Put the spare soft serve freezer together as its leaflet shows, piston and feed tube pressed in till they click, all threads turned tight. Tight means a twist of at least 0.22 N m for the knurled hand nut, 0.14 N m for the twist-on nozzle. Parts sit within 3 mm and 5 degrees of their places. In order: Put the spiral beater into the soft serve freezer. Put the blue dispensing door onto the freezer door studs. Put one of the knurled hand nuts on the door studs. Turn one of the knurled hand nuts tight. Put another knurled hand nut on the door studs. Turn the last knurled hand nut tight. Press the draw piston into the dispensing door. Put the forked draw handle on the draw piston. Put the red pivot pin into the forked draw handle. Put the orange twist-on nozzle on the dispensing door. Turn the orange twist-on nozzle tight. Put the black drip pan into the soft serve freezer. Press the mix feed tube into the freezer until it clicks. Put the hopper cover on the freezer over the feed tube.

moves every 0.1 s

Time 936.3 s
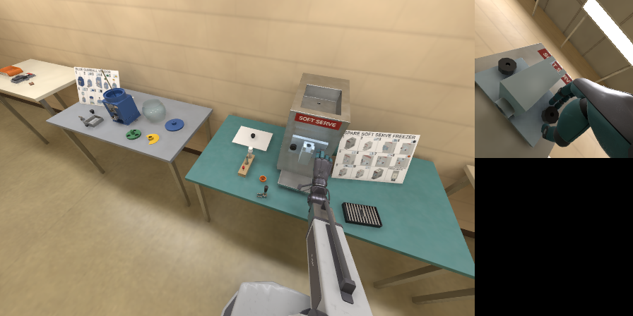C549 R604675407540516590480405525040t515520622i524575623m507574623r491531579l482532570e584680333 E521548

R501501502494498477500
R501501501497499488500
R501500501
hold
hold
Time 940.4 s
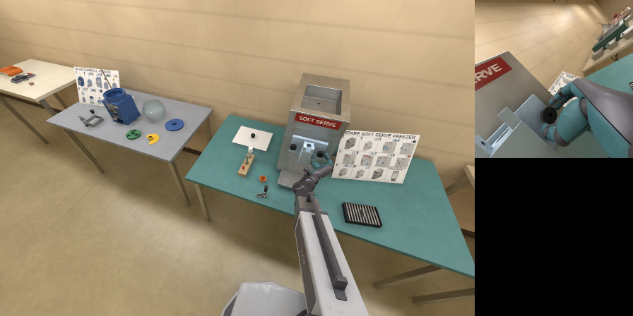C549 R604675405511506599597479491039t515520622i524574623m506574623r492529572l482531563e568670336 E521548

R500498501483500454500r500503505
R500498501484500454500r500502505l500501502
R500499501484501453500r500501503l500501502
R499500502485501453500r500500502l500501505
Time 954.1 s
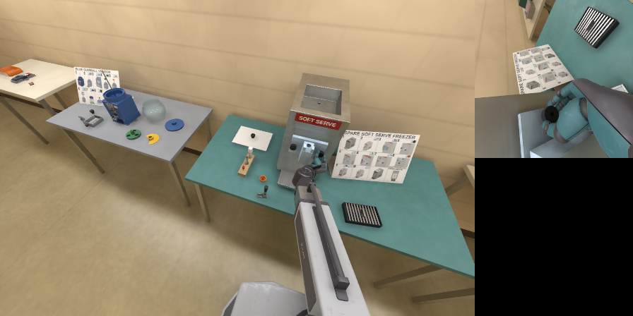C549 R604676407527489596567574490026t516526622i525567623m506566622r492529564l483531557e565656340 E521548

R501502500509499524500t501513496i498492498m500495498
R501502500505499515500t500505499i499497500m500499500r500500499
Rt500501500i500501500m500501500r500500501
R501501499498499496500t500501500i500501500r499500500
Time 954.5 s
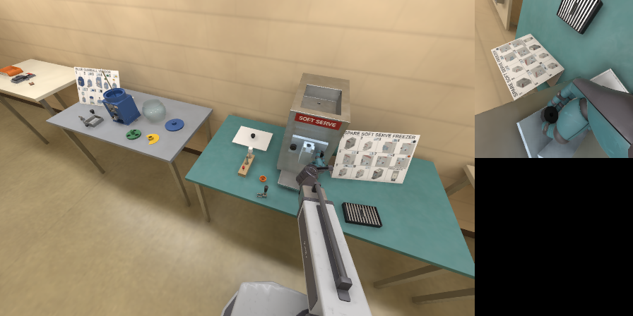C549 R604676407528488595553585495029t516524623i524568624m506567623r492528565l483531557e568653339 E521548

R501500499495499486500t500500499i500502500m500502500r500500499
R501499499492498473500t500500499m500502500r500500499
R502499498489497463500t500498499i500503499m500504500
R502499498487496457500t499495500i500507499m500506500r500500503l500500503
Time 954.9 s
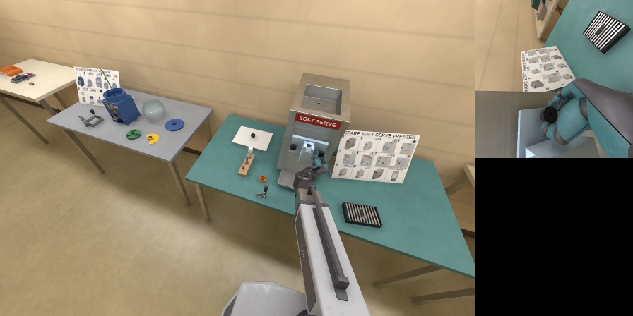C549 R604676406519490598583555489033t516522622i524571623m506570623r492528565l483531557e566658338 E521548

R502499498486495455500t499496500i500506499l500500505
R502499498484496453500t499499500i500503500m501503500r499502508l500501510
R502498498483497454500r499502507l500501506
R502498499483498454500i499499500r499501505
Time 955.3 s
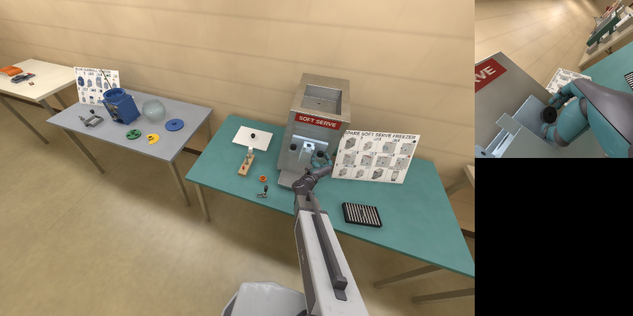C549 R604675406511504599599488490040t515520622i524575623m506574623r492530574l482531565e567668337 E521548

R502498500483498454500r500501503l500501502
R500498501483499454500r500501503l500501502
R500498501483501453500r500501503l500501502
R500499501484501453500l500500504
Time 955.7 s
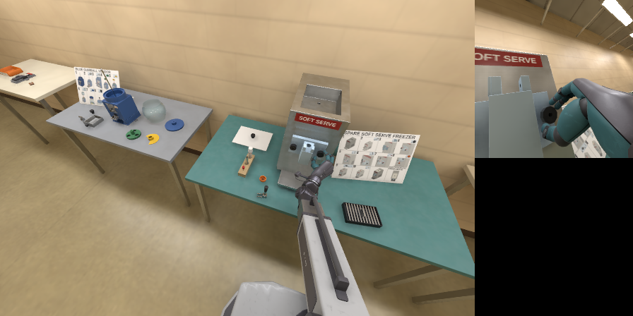C549 R604675406519519596569427501039t515520622i523575623m507574623r491531577l482533567e572675335 E521548

R499500502485501453500l500500504
R499501503486501453500
R500501503487501453500
R501501503488500455500
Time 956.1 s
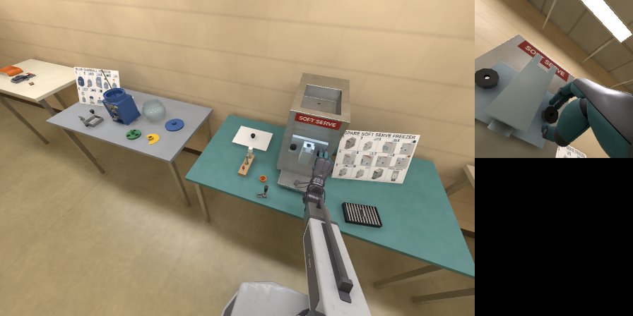C549 R604675407534520592508402518039t515520622i523575623m507574623r491531579l482532570e580680334 E521548

R501501503490499458500
R501501502492499467500
R501500502494499478500
R502500501497499489500
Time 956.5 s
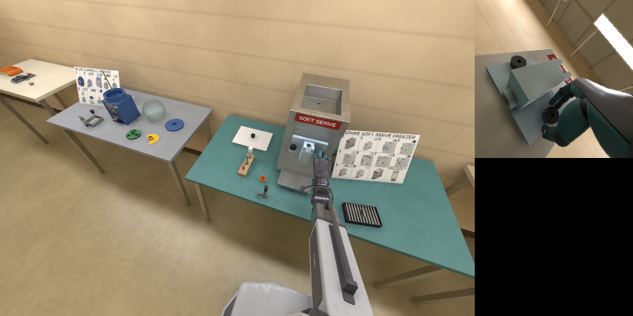C549 R604675407541513590467410528039t515520622i523575623m507574623r491531579l482532570e587680333 E521548

R501500501499499496500
hold
hold
R502500500501500502500t500501500i500499500m500499500
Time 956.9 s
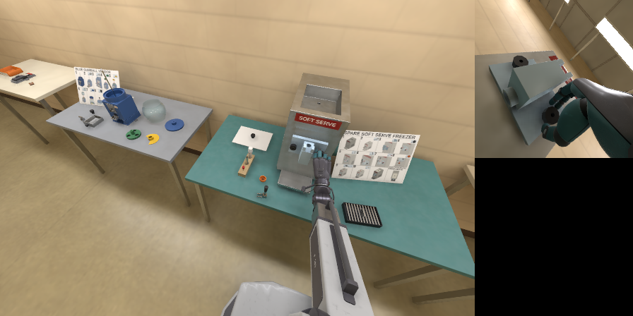C549 R604675407540513591466410528039t515520622i523575623m507574623r491531579l482532570e588680333 E521548

R502500500502500504500t500505500i500496500m500496500
R501500501502500505500i500493500
R501500501502501505500i500496500m500496500
R501500500502500506500t500499500i500496500m500496500
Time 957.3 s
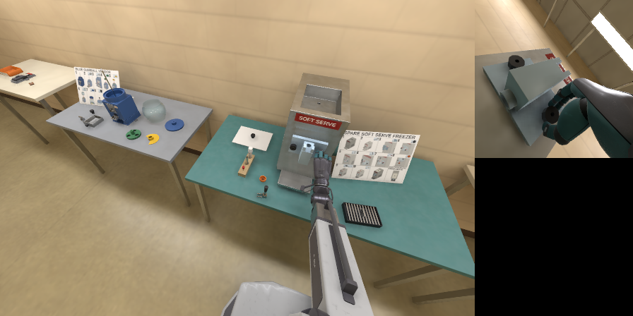C549 R604675407540513591472407525031t515524622i523569623m507570623r491531579l482532570e587681334 E521548

R501500500504500509500i500496500m500496500
R501500500507500518500t500501500i500501500m500501500
R502501500510500528500t501509498i500498499m500498499r500499498l500500499
R503501500514500537500t501515496i499495499m499494498r500499496l501499496
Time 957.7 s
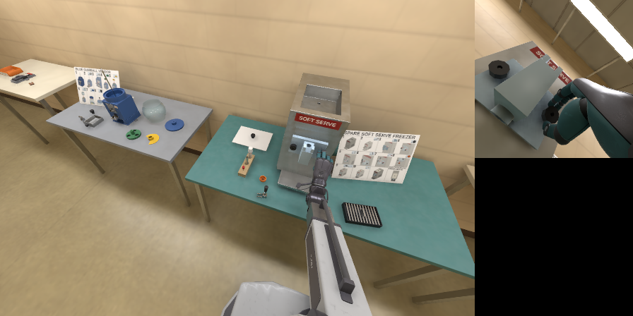C549 R604675407535514593503401514028t515526621i524568623m507569623r491531578l482532569e584682335 E521548

R502501500516501542500t502517495i499492498m499491497
R502501499517501545500r500499496l502499496
R502501499517501545500t501516495i499491498m500491497r500499496l502500496
R502501500517501545500r500499496l501500496
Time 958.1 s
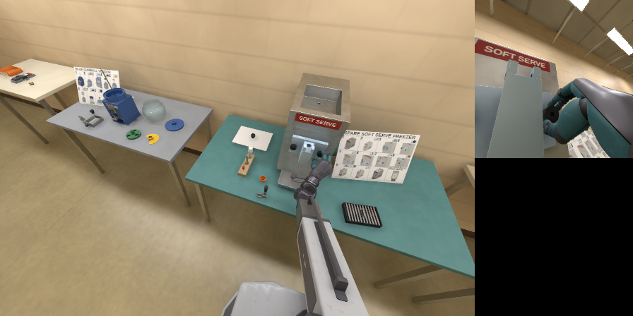C549 R604675407527511596563422491026t516527621i524568622m506568622r492530573l484531564e573682339 E521548

R502501500517500545500r500499496l501499496
R502502499517500545500r500499496l500499496
R501502500517500546500r500499496
R501502500517501546500r500499496l500500498
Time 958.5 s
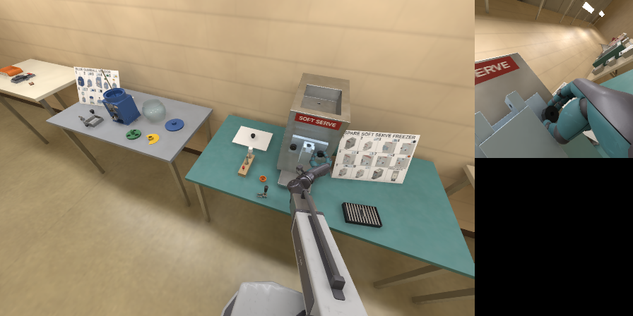C549 R604675407522502598596482479026t515527621i524567623m507568622r492528569l484530559e565674342 E521548

R501502500517500546500r500499496l500501498
R501502500516500545500
R500501500516501545500
R501501500516500544500r500501497
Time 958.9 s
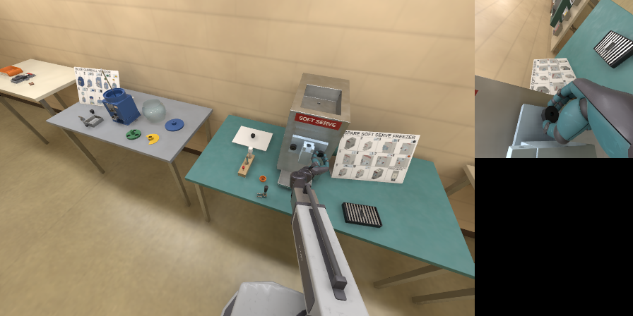C549 R604675407524492597585550483026t516527621i524567623m507568622r492528566l483531557e563661341 E521548

R501502500516500542500
R501502500512500534500
R501502500509499525500t500512497i499494499m500494498
R501502500505499515500t500504499i500498500m500498500r500500499
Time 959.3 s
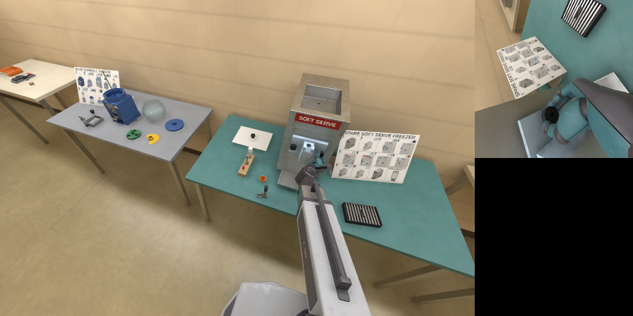C549 R604675407528488595557582494026t515526622i524567622m507568622r492528565l483531557e568653339 E521548

Rt501500500i500501500m500501500r500500501
R501502500498499495500t501500500
R501501500496499485500t501500500i500502500m500501500
R501500499492498473500m500501500r500500499
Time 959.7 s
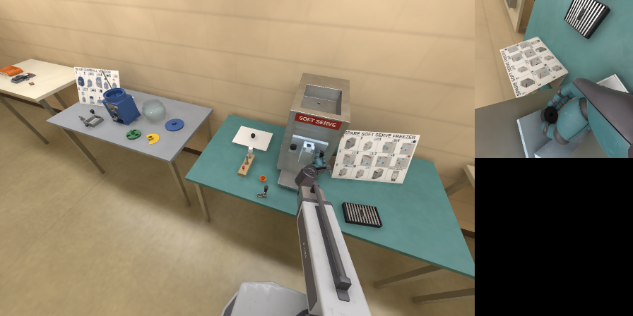C549 R604676407525488596564577493030t516523622i525568623m507569623r492528566l483531557e567654339 E521548

R501499498489497463500t500498499i500503500m500503500r500500499
R502499497486496457500t500497499i500503500m500504500
R503499497485496454500
R503498498484496453500t499499500i499502500m500502500r500500503l499501504
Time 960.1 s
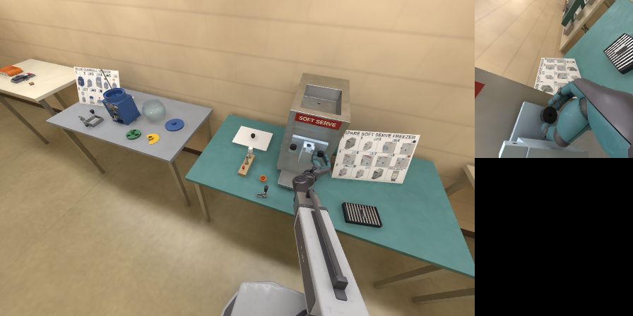C549 R604676406514495599596524488036t516521621i525572623m507573623r492528566l483531557e566664338 E521548

R502498499483496452500i499502500m500502500r499501506l499500508
R501498499482497453500i499502500l500499508
R501498499483499453500i500502500l500500507
R500498500483500453500r500501503l500502504
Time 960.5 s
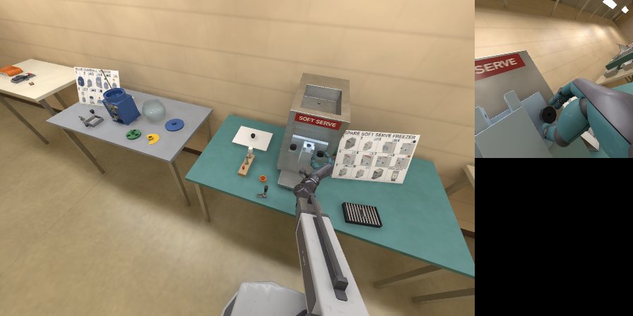C549 R604675405512511599593463493038t515521621i524574623m507575623r491529572l482531565e569672336 E521548

R500498502483500453500r500501503l500502504
R499498502484501453500r500501503
R499499502485501452500r500501503
R499500503486501451500l500500502
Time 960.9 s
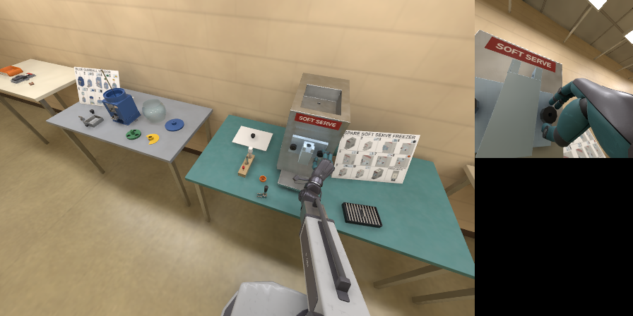C549 R604675406527522594541409509039t515521621i524574623m507575623r492531577l482532569e576678335 E521548

R499501503486501451500
R499501503488500454500
R500501503490499458500l500500501
R500501503492498467500
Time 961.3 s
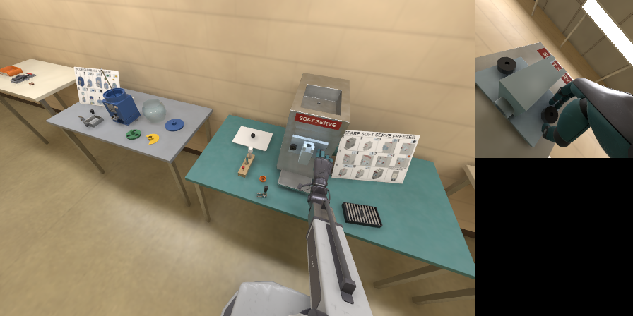C549 R604675407539515591480405524039t515521621i524574623m507575623r492531578l482532570e584680333 E521548

R500501502494498477500
R501500501497499488500
hold
hold
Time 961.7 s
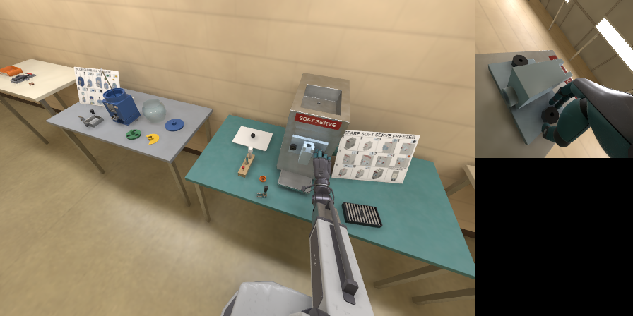C549 R604675407541513590466410528039t515521621i524574623m507575623r492531578l482532570e588680333 E521548

hold
R501500501501500502500t500503500i500498500m500497500
R500500501501500504500t500506500i500494500m500495500
R500500500501500504500t500504500i500491500
R501500500502500504500t500503500i500497500m500495500
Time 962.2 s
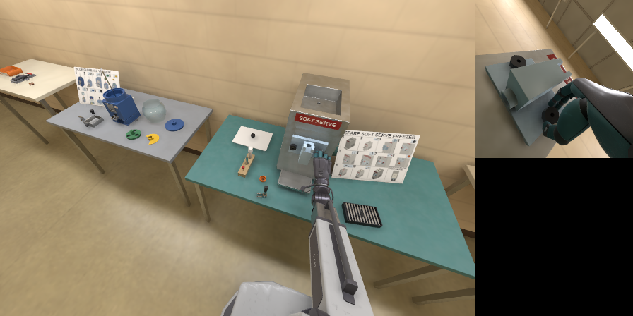C549 R604675407540513591470409527031t515524622i524569623m507570623r492531578l481532570e587680333 E521548

R501500500503500506500t500498500i500496500m500495500
R501501500503500509500t500499500i499500500m499500500
R501501500506500516500t502514497i499493499m499494498r500500498l501500499
R502501500509500523500t503525492i498488497m499488495r500499496l502499496
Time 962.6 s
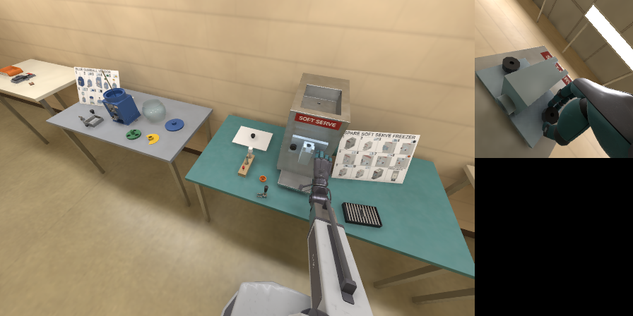C549 R604675407538513592483404521029t515525621i524568623m506569623r492531578l482532570e585682334 E521548

R503500500511500528500t503522493m500489496r500499496
R502500500512500531500t504523491i498487496m500488495r500499496l502499496
R502500500512500531500t505524491i498488497r500499496l502500496
R502500500512501531500t506527489i498486496m499487495r500499496l501499496
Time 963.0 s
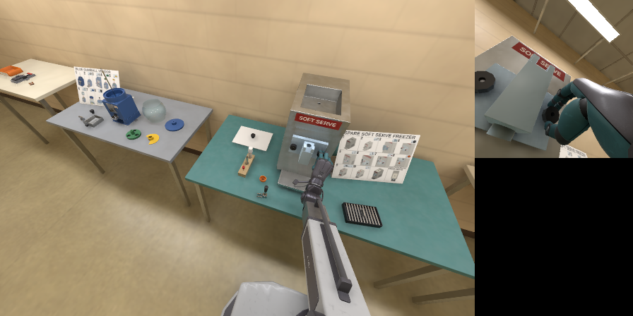C549 R604675407531513594525403505025t511527621i524566622m507568622r492530573l483531564e579683337 E521548

R502501499511501531500t509530487i498485496m499485494r500499496l501499496
R503501499511500531500t510533485i497483495m499483493r500499496l500500496
R503501499512500532500t512533485m498482493r500499496
R503501499512501532500m498481492r500499496
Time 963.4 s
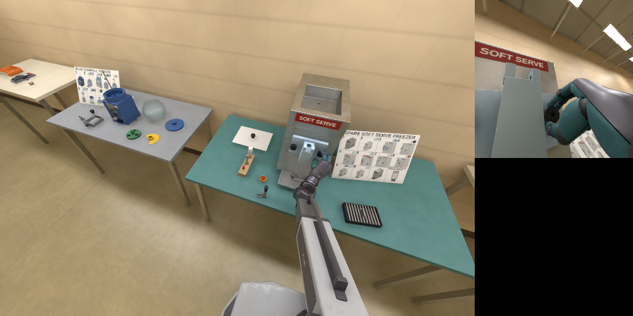C549 R604675407526510596564424491025t509527621i525565622m507569622r492529569l483530559e571681340 E521548

R503502499511501532500t514533485r500500496l500501498
R504503499511500532500
R503503499511500532500
R503504499511500532500t516531486i496486496r500500497
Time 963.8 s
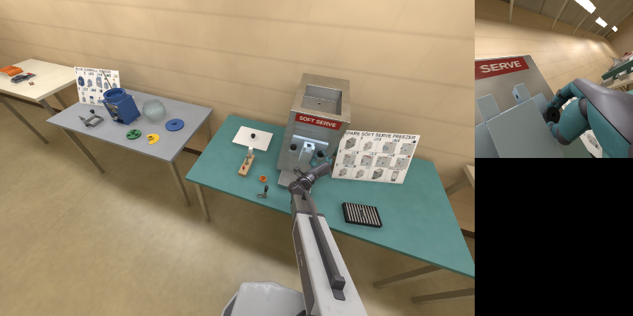C549 R604674408523504597590462481023t507528621i525563622m508569622r492529566l483531557e566675342 E521548

R503505499511500533500
R503506499511500533500t519529486i496488496
R503507500509500528500t512526489i497491497m497484494
R503508500507500523500t513524491i497493498m496485495
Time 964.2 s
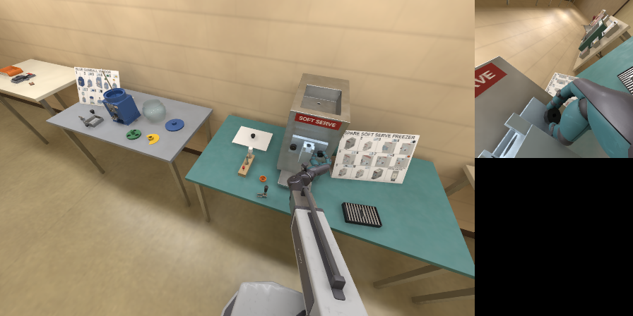C549 R605674408521498598598500479022t503529620i525560622m509570623r492528564l483531556e564668343 E521548

R502508500504500515500t515521492i497495498m496486495
Rt515520494
Rt516518495i496495499m499487496
Rt516520493i496495498m499486495
Rt512516496i498495499m499489497
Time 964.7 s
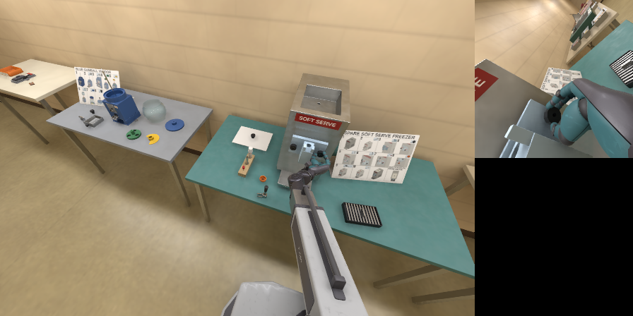C548 R605672407522496597596515478020t501530619i526560622m506570623r492528564l483531556e563664342 E521548

R502507499499500503500t504505499i499498499m500496499r500500499
Rt500499500i499500500m500501500r500500501
Ri499501500r499500500
Rt500499500i499502500m500501500r500500499
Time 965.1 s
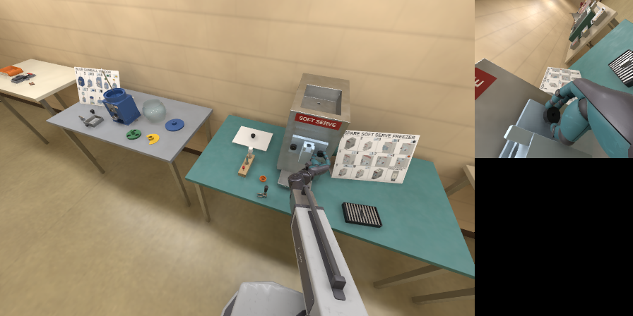C549 R605674408522497598596516479022t500529619i528561622m506572623r492528565l483531557e563665343 E521548

Rt500498500m500501500r500500499
Rt500496500i499504500m500503500
Rt505490501i498509501m500506500r500500503l500499504
Rt509490502i497514501m500507500l500500504
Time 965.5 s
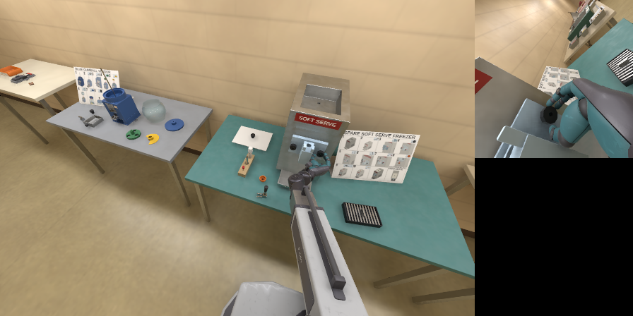C549 R605676407522498598596517479031t501525619i528566622m507575623r492528566l483531557e563666341 E521548

Rt511493502i496513501r499502508l500500509
Rt510496502i497506500m500501500r499502507l500500505
R501500501t509497501i498500500m500499500r500501505l500501508
R501500499t507498501m500498500r500501503
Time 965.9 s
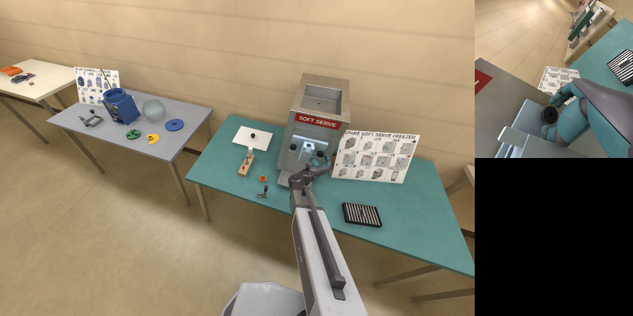C549 R605676407522498598596517479045t515518622i524577623m507579623r492530575l483531567e563666341 E521548

R498500489t505499500m500498500r500501503l500501505
R495501476r499501502
R492502462499501500500t499501500l500501502
R489506455498503500500t497501500i500499500m500498500
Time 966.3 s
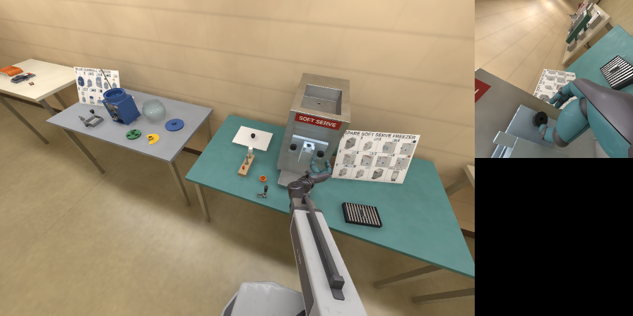C549 R602676397522498597596517478045t518517622i523577623m507577623r491531578l482532570e561665332 E521548

R485517457493507498500t497503500
R480528465487512496500t499515497i500492499m500492498r500499497l501500499
R469529477481514494500t499502500i500499500m500499500r501500500l500500501
R458523489478513493500
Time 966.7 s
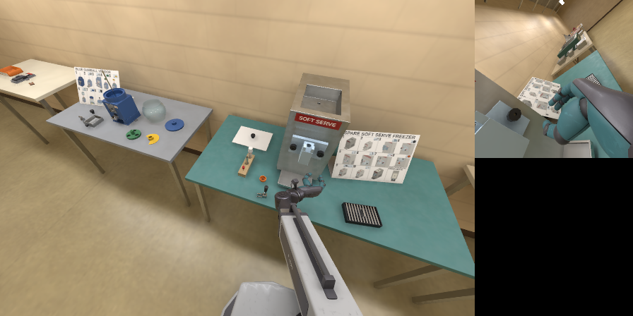C549 R591686381538515591592504461033t516525621i523573623m507573622r492531578l482532570e549669324 E521548

R453510505479509494500r500500501
R451498519482504495500
R454489529485499497500m500501500
R457484533486496498500
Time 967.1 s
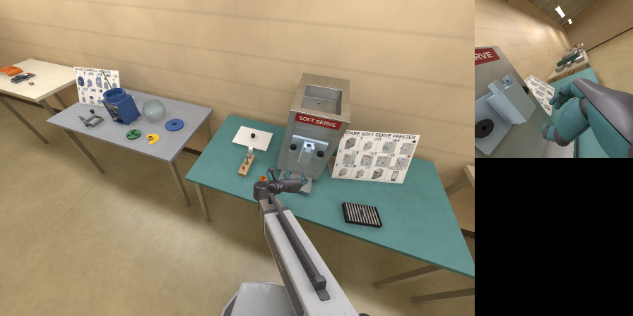C549 R572685388544534583590487458040t515520622i523575623m507575623r491531579l482532570e531666333 E521548

R459482535487495499500
R461482536488493499500
R463482538488491500500
R464483539487490500500
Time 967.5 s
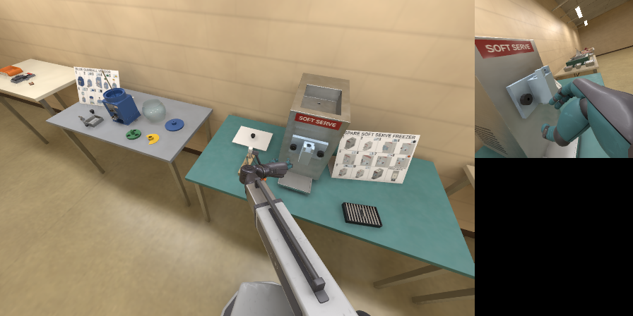C549 R555678403537549579593479470040t515520622i523575623m507575623r491531579l482532571e519657345 E521548

R466485541485488501500
R467488542483486501500
R468493544481484501500
R470498545479482501500
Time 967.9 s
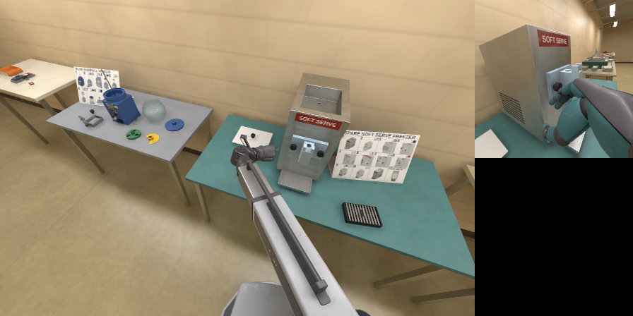C549 R540675420522568570597475494040t515520622i523575623m507575623r491531579l482532570e511646359 E521548

R474505543478480502500
R478511541478478502500
R483518537478477503500
R487523534479476503500
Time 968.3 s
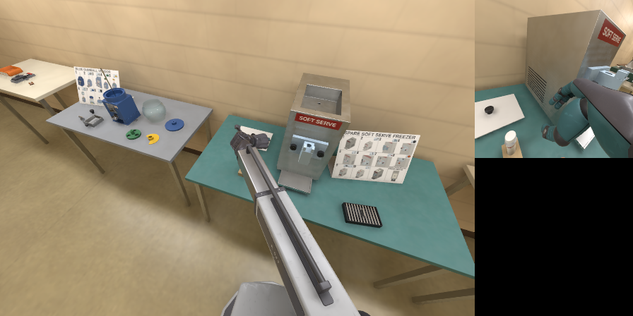C549 R530680434504586550594480527040t515520622i523575623m507575623r491531579l482532571e510640374 E521548

R492529531481475504500
R495533529483475504500
R499531523486478504500
R501527517490482504500
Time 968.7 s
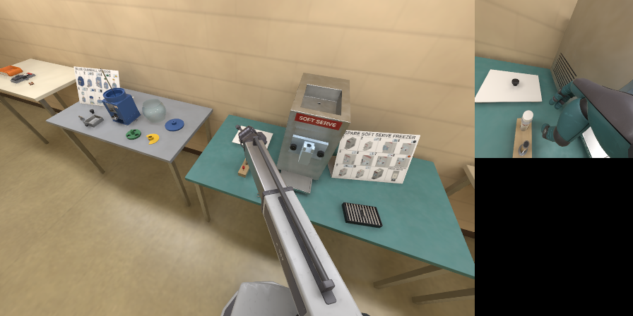C549 R526695446486596523578497562040t515520622i523575623m507575623r491531579l482532571e518644388 E521548

R503516509495490503500
R502506503
hold
hold
hold
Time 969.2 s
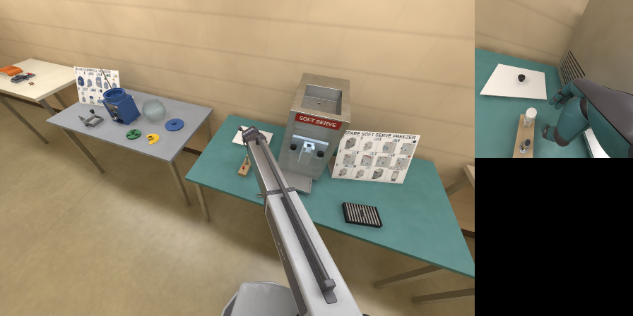C549 R526697447483597520574500567040t515520622i523575623m507575623r491531579l482532571e521646391 E521548

hold
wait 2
R498509508t500502500m500499500r500500499
R494519516t501509498i500496500m500496499r500500498l501500499
R492527521499499500500t500501500i500499500m500499500r500500499l501500500
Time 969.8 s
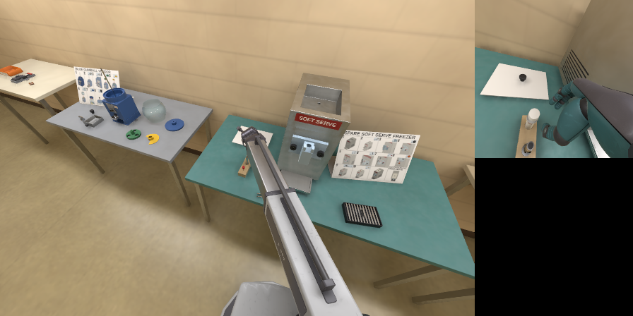C549 R525701450483597520575500567036t515523622i523574623m507574623r491531578l482532570e520649395 E521548

R492529520t500506499i500497500m500497500
R494526514t499497501i500501500m500500501
R496521507
R499511503i500501500m500501500
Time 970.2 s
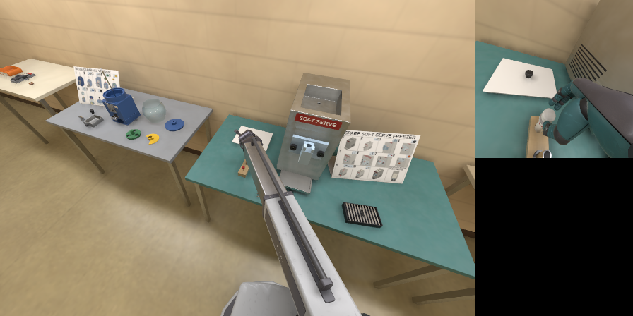C549 R522712456483597519574500567034t515524622i523573623m507573623r491531578l482532570e517659401 E521548

Rt500498500
hold
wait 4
R500499499
hold
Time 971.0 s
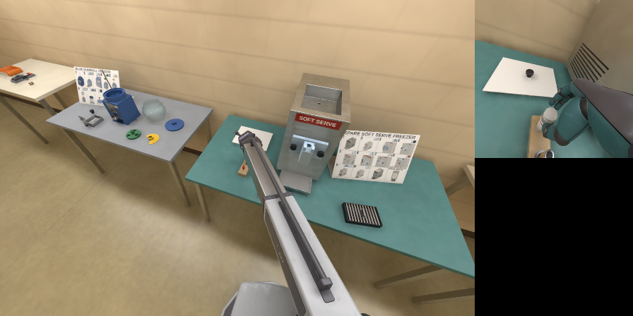C549 R522713456483597519574500567036t515522622i523573623m507573623r491531578l482532570e517660401 E521548

hold
hold
Rt500504500i500497500m500496500
Rt500505500i500495500m500495500
Rt500505500i500495500m500495500
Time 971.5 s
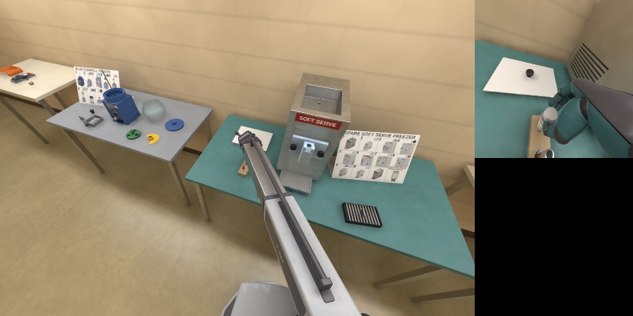C549 R522713456483597519574500567029t515526622i523570623m507569623r491531578l482532570e517660401 E521548

Rt500504500i500495500m500495500
Rt500504500i500495500m500495500
Rt500504500i500495500m500495500
Rt500499500i500495500m500500499
